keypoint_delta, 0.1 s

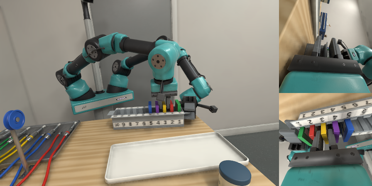R 81 200 544, 2 97 26, -100 0 7, 18. L 175 237 519, -33 0 -94, 0 -100 -1, 26. Camera 291, -2 26 97, 100 9 0

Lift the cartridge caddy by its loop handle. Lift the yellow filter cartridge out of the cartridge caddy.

R500500500 L498499502501501500501501500
